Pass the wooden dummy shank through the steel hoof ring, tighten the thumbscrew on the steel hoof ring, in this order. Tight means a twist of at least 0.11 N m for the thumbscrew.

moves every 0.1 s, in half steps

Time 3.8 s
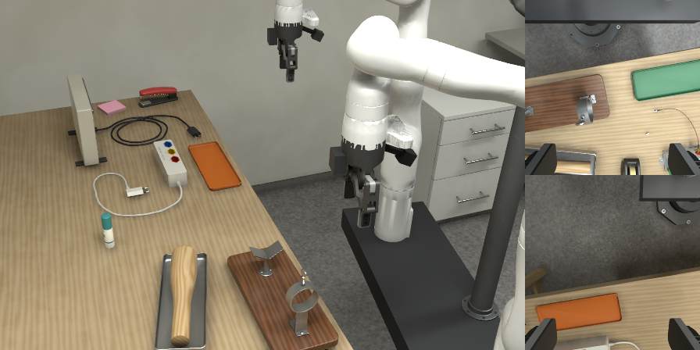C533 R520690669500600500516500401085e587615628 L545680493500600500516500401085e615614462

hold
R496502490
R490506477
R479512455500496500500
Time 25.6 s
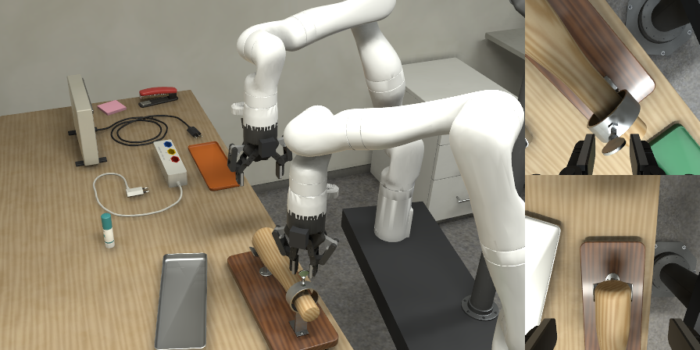C533 R502711567500600501594500535085e562620616 L524726507500600500595500469029e585621465

L500500500500446500500
L500500500500446500500
L500500500500446500500
L500500500500446500500
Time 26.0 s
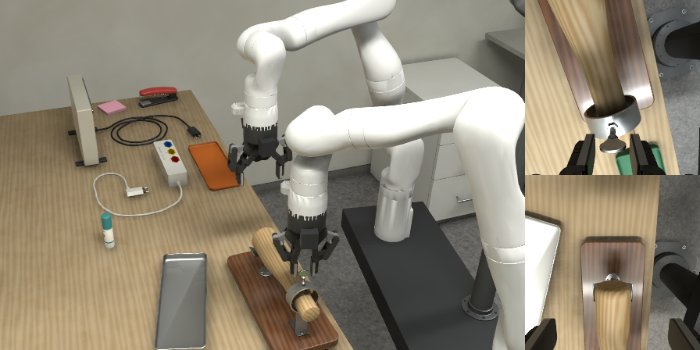C533 R502711567500600501594500535085e562620616 L524726507500600500599500512029e586621467

L500500500500446500500
L500498500500446500500e516496524
L500500502500446500500e522496537
L500500500500444502500e523496539
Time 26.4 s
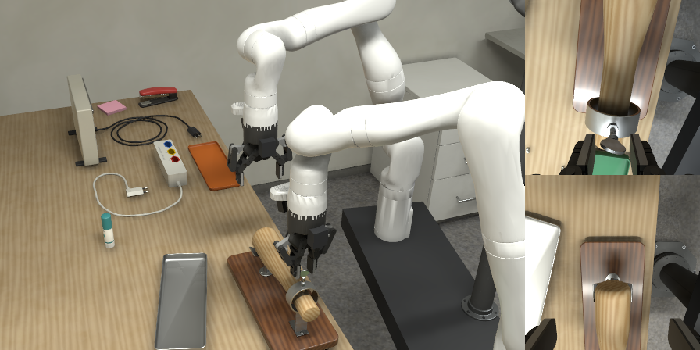C533 R502711567500600501594500535085e562620616 L524726508500600500585500552029e589620472

L500500500500444500500e520498537
L500500500500444500500e518500538
L500500500498444500500e517502540
L500500500498444500500e516502538
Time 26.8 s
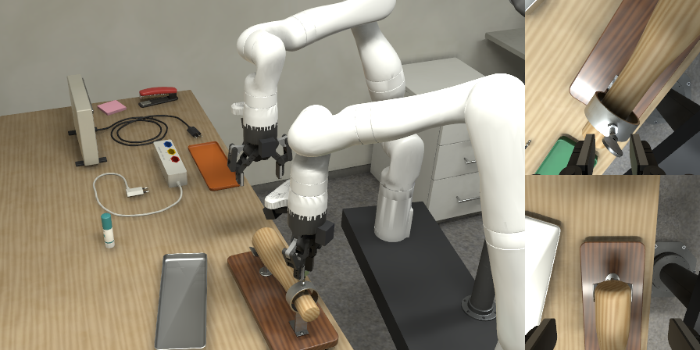C533 R502711567500600501594500535085e562620616 L524726507500600500554500584029e593620480

L500500500500446500500e510502525
L500502500500448500471e507502515
L500502500500448500500e507502517
L500500500500450500500
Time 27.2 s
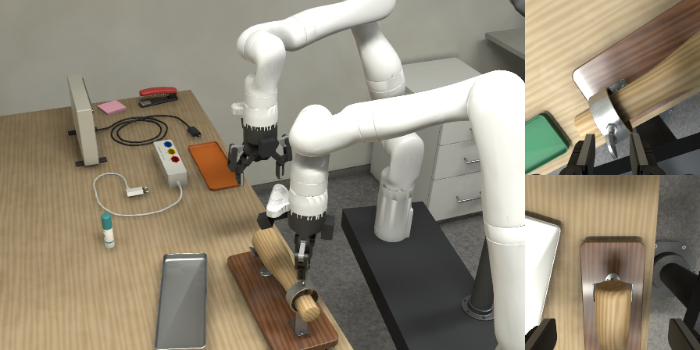C533 R502711567500600501594500535085e562620616 L524726508500600500515500599027e595621485

L500500498500468500500
L500500500
hold
hold
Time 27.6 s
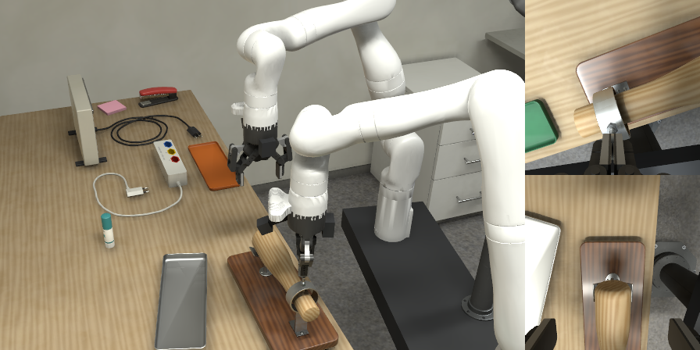C533 R502711567500600501594500535085e562620616 L524726507500600501501499600002e596621486

hold
hold
L500500500498524500500e493498483
L500500500498550500500e486496466
L500500500500558500500e483496460
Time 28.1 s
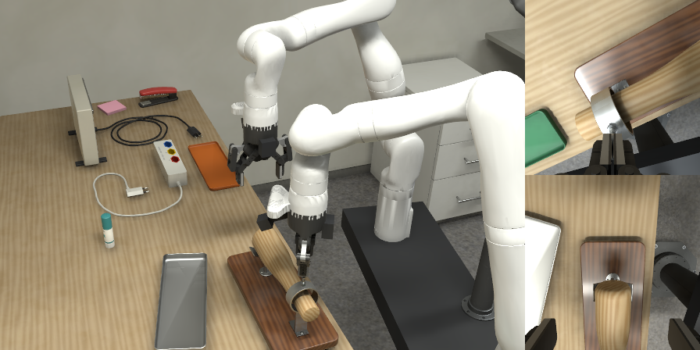C533 R502711567500600501594500535085e562620616 L524726507500600500520501598002e594620482

L500500500502558500500e483498458
L500500500500556500500e481498460
L500500500500556500500e481500460
L500500500500556500500e479502461
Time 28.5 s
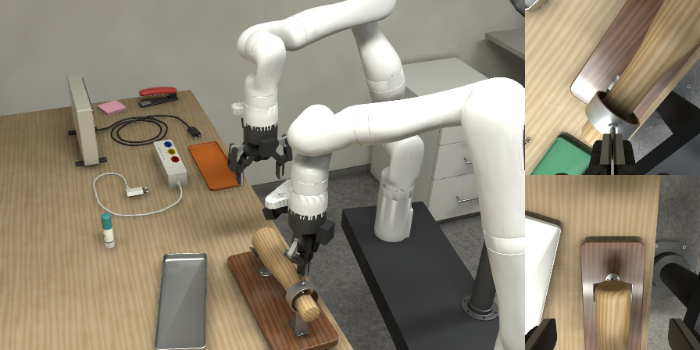C533 R502711567500600500594500535085e562620616 L524726507499600500561501579002e590620473

L500500500500556500500e479504461
L500500500502556498500e477504461
L500500500502556498500e475508459
L500500500500556500500e478506465
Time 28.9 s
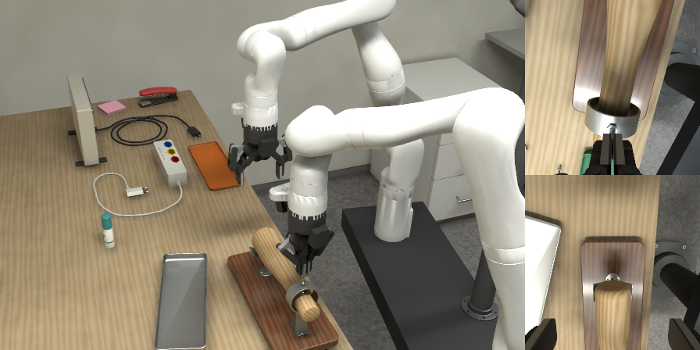C533 R502711567500600500594500535085e562620616 L524726508500600500589500545002e585621465

L500500500500554500500e486506478
L500500500500554500500
L500500500500554500500
L500500500500554500500
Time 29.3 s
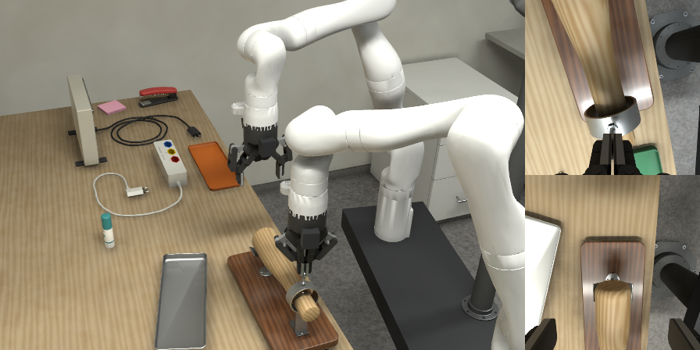C533 R502711567500600501594500535085e562620616 L524726508500600500600500504002e583622461

L500500500500554500500
L498500500500554500500
L498500500500554500500
L498500500500554500500
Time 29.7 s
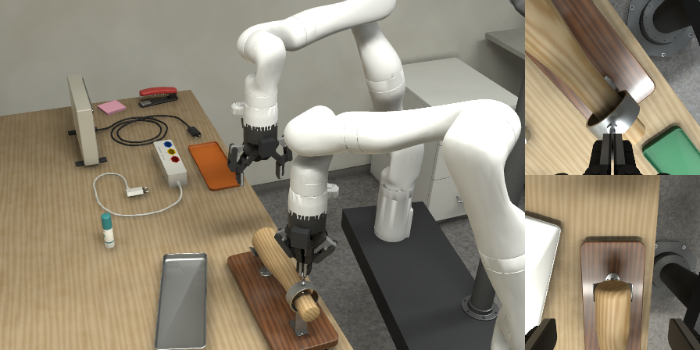C533 R502711567500600501594500535085e562620616 L524726508500600500593500462002e581623458

L498500500500556500500
L498500500500556500500
L498500500500556500500
L498500500500556500500
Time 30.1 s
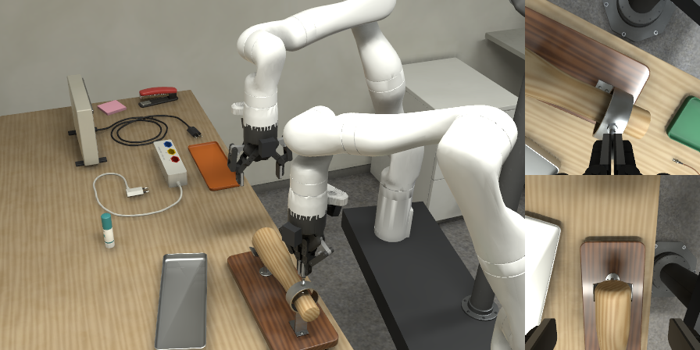C533 R502711567500600501594500535085e562620616 L524726507500600500567500426002e578624455

L498500500500556500500
L498500500500556500500
L498500500500556500523
L498500500500556500500
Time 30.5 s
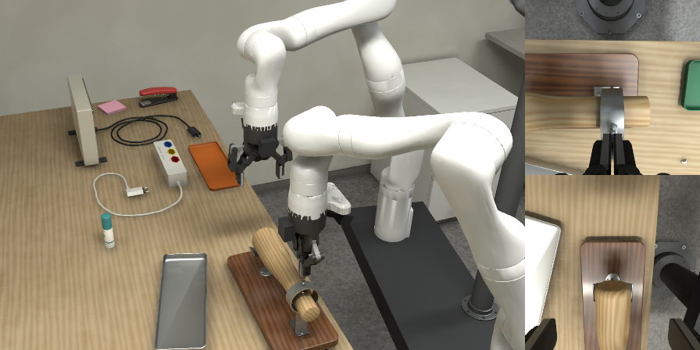C533 R502711567500600501594500535085e562620616 L524726507501600500529500404002e576625452

L498500500500558500500
L498500500502542500500
hold
L500502500500502500500
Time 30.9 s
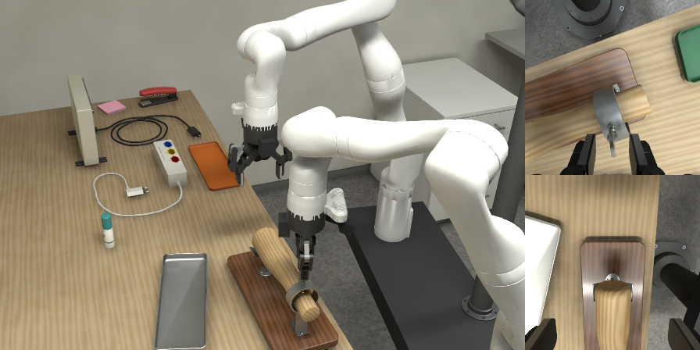C533 R502711567500600501594500535085e562620616 L524726507501600500499500400029e574627450

hold
hold
hold
L502500500500476500500
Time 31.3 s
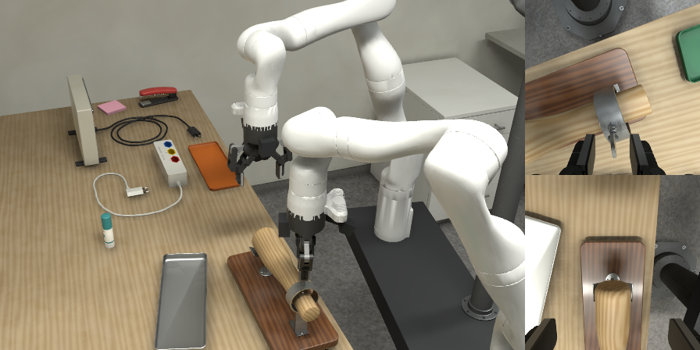C533 R502711567500600501594500535085e562620616 L524726507501600500502500400029e573627450

L500500500500450500500
L500498500500442500500
L500500500500442500500
L500500500500444500500
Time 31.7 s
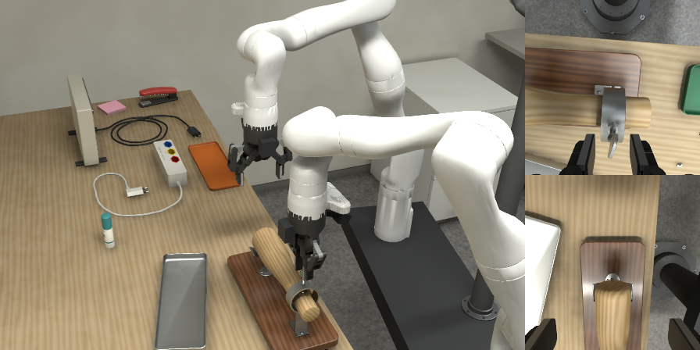C533 R502711567500600501594500535085e562620616 L524726507500600500540500408029e577625453

L500500500500444500500
L500498500500442500500
L500498502500444500500
L498500500500444500500
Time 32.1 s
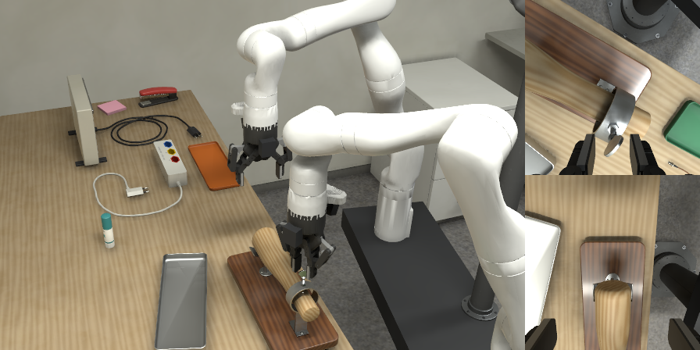C533 R502711567500600501594500535085e562620616 L524726508500600500576500435029e579623456

L500500500500444500500
L500500500500444502500
L500500500500446502500
L500500498500446500500
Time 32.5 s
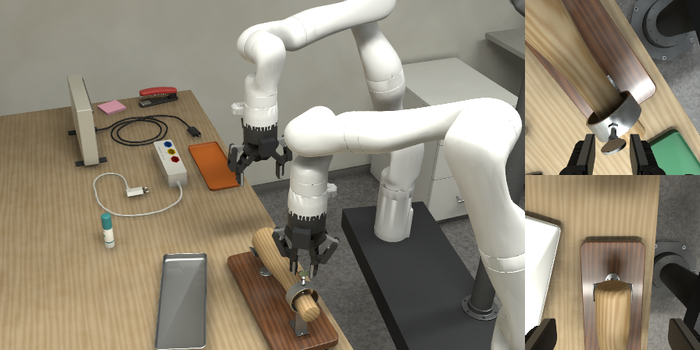C533 R502711567500600501594500535085e562620616 L524726507500600500598500478029e582622459

L500500500500446500500
L500500502500446500500
L500500500500446500500
L500500498500446500500
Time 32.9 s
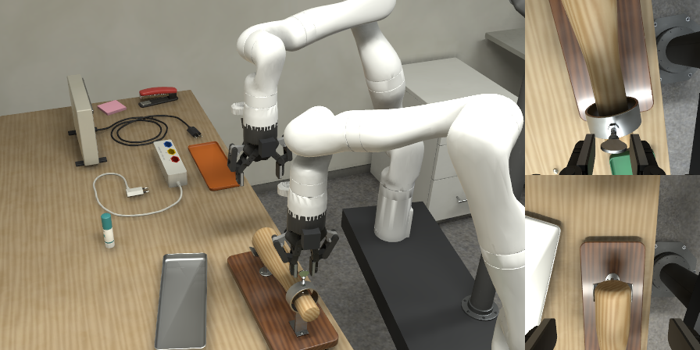C533 R502711567500600501594500535085e562620616 L524726507500600500599500516029e583622462

L502500500500446500500
L500500500500446500500e519494529
L500500500500446500500e525492543
L500498502500444502500e525494541
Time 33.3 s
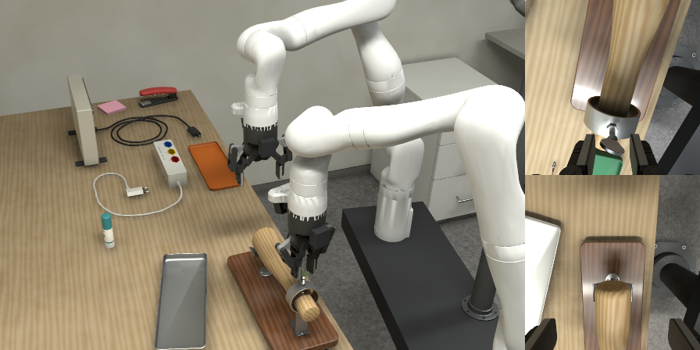C533 R502711567500600501594500535085e562620616 L524726507500600500580500560029e587620468

L500498500500444502500e523496539
L500500500500444500500e521498539
L500502500500444500500e517500540
L500500500498444500500e517500540
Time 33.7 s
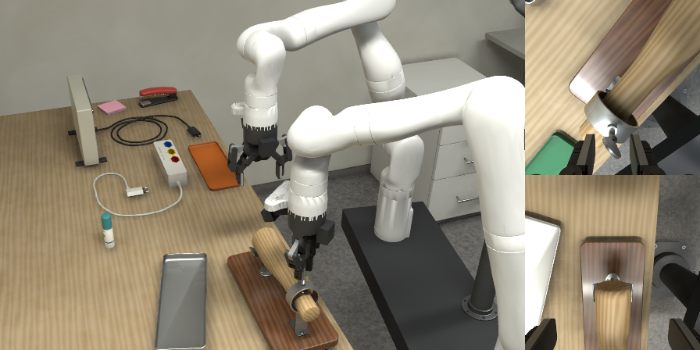C533 R502711567500600501594500535085e562620616 L524726508500600501546500589029e592620476

L500498500498444500471e517502540
L500500500500444500500e514502538
L500502500500444500500e510502527
L500502498500458500500
